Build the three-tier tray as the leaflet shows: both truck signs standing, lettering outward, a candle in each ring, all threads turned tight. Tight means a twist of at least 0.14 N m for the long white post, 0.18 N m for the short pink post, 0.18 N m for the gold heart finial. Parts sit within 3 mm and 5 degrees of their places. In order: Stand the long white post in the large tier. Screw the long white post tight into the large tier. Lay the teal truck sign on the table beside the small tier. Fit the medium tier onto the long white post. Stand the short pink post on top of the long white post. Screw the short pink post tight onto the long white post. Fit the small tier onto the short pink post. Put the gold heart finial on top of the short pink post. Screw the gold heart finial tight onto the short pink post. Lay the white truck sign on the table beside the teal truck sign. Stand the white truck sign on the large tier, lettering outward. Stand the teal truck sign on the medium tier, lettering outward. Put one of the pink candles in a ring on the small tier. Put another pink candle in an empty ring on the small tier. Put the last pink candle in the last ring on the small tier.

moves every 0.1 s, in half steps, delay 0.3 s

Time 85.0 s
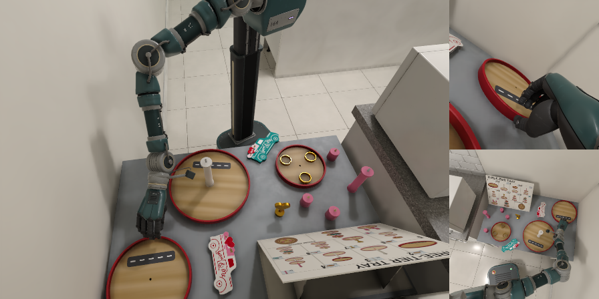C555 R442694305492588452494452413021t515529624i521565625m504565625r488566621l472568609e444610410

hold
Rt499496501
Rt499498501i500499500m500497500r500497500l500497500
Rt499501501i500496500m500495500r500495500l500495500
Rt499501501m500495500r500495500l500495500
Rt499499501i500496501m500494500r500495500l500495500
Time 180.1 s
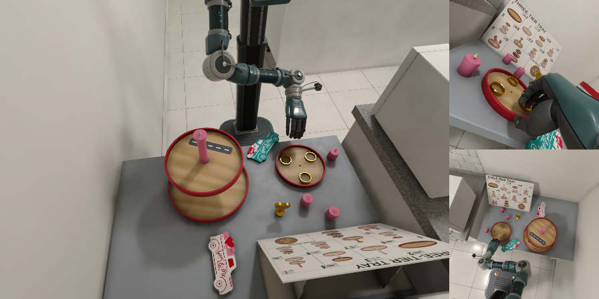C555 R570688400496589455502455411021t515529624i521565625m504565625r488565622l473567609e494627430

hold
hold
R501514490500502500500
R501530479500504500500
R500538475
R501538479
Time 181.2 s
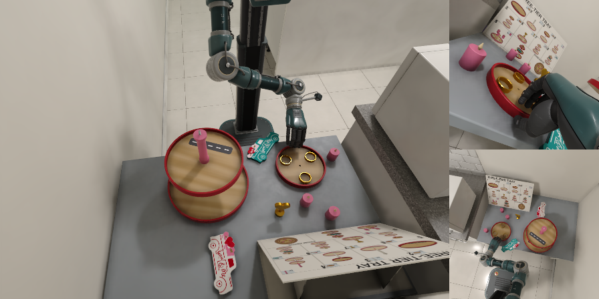C555 R569697394495589455502455411021t515529624i521565625m504565625r488565622l473567609e496629432

Rt501500501i500499501m500498501r500497500l500497500
Rt501503501i500497501m500496501r500494500l500495500
Ri500496500m500496500l500495500
Rt500503501i500493500m500494500r500494500l500494500
Rt500498500i500494500m500494500r500494500l500494500
Ri500494500m500495500r500499499l500494500
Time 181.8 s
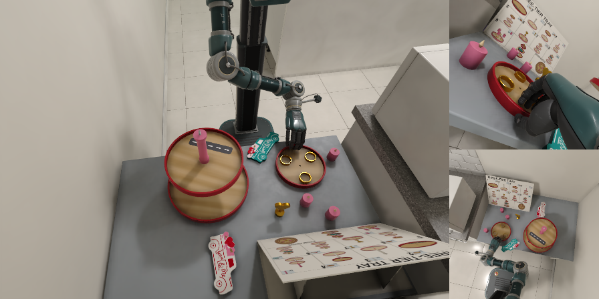C555 R569698394496589455502455411014t515534624i521563626m504563626r488561622l472564609e496630432

Ri500493500m500494500l500494500
Ri500494499m500494499
Rt500501500i500498499m500499499l500496500
Rt501515495i499492496m500498498r500498499l500497500
Rt503529488i499486493m500494496r500497499
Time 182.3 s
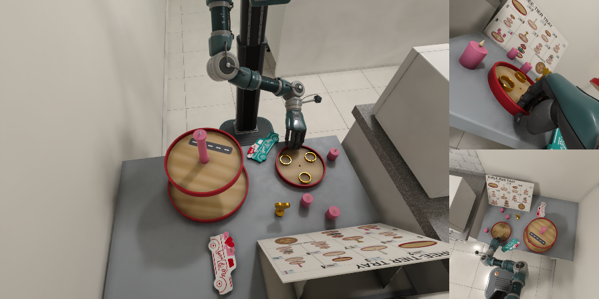C555 R569698394496589455502455411006t515534624i521554626m504554626r487560622l472555610e496629432

Rt505537481i498480490m501490495r501495498
Rt505535482
R501496503499492504500i497479490m501489495r501494498l501499500e500490489
R501492503498484506500
R502480501495480507500i497478489
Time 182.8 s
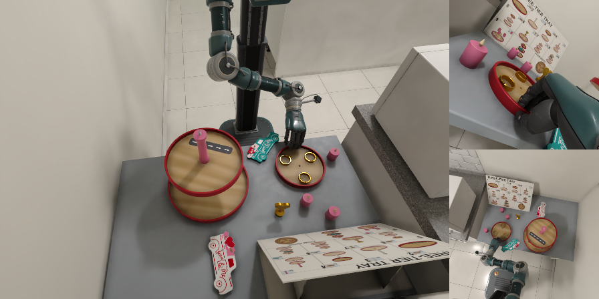C555 R569698394496589455502455411000t515538623i522552625m505553625r488559621l472551610e496630432

R499464502495480509500i497477488
R501450503498486506500
R501444503e483474475
R501460503
R501482503497500501500
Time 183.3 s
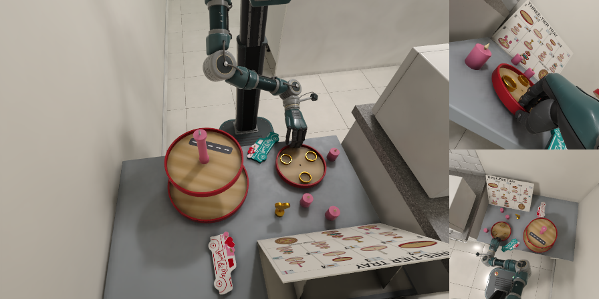C555 R569693394497588453517454413000t516538623i521553626m505552625r488557621l473550610e492624428

hold
hold
R494478494498498499500
R483454483498494499500
R472436478500490500500
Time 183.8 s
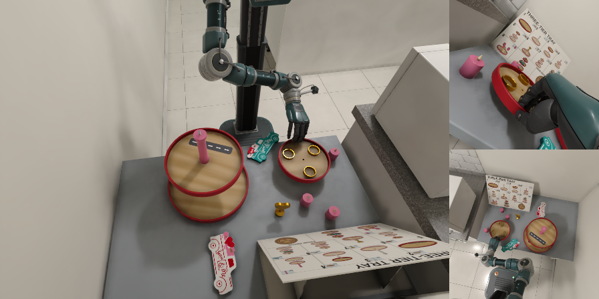C555 R569687394497588453518454413000t516538623i521553626m505552625r488557621l473550610e491622425

R467430478500488500500e442446471
R465428479500488500500e439442475
R462428481500488500500e435440480
R459428484500488500500e432442487
R457428483498486499500e431440493
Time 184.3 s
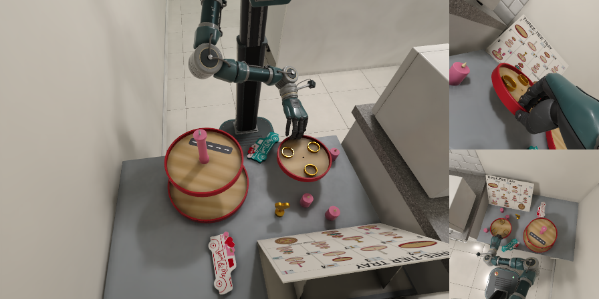C555 R563674389501588453524455414000t516538623i521553626m505552625r488557621l473550610e478611420

R457430485498486499500e429438498
R455432484500488500500
R455432484500488500500
R452432485498486499500
R451434487498486499500t502533482e427438528
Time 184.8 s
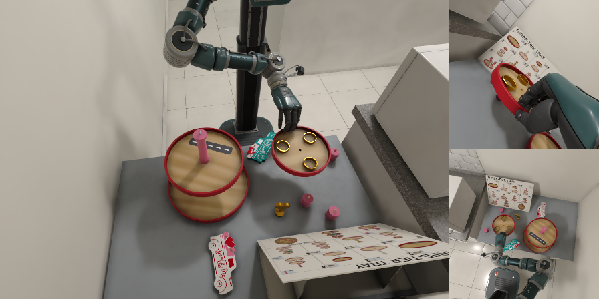C555 R552656384506589454534455417000t516538623i521553626m505552625r488557621l473550610e460596418

R450436487500488500500e429438533
R448436486498488499500e431442542
R445438487498488499500e430444550
R443440489498488499500
R443440489499488497500
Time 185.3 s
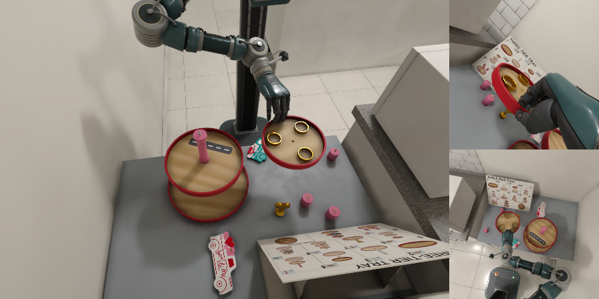C555 R539639380512589456543456421000t516538623i521553626m505552625r488557621l473550610e441580426

R441442488499490497500
R438446489498490499500
R436450490498490499500
R432452489498490499500
R430456488498490499500
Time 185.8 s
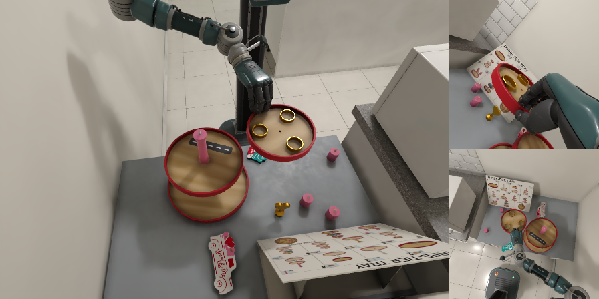C555 R523624376517589457550455426000t516538623i521553626m505552625r488557621l473550610e425569442

R429460490498490499500
R427464491498490499500
R427470491498492499500
R429478492498494499500
R432486493498494499500
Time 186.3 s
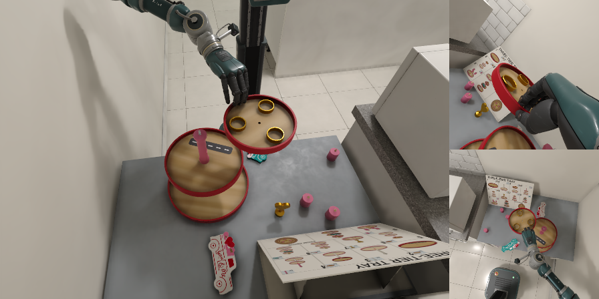C555 R503612373522588459557454432000t516538623i521553626m505552625r488557621l473550610e416564460

R432492495498494499500
R429498497498494499500
R427506498498494499500
R428512500498494499500
R438516502
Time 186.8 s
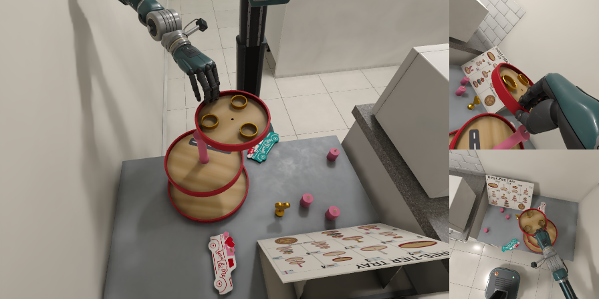C555 R486609371525588459560453435000t516538623i521553626m505552625r488557621l473550610e412567473

R453516503498496499500
R468514501
R482508502
R490504503
R494502504t501533483r500496498
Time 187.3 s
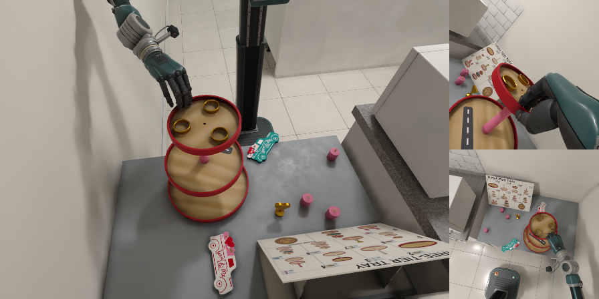C555 R469613370527587460562452438000t516538623i521553626m505552625r488557621l473550610e411569478

R494500504
hold
hold
hold
hold
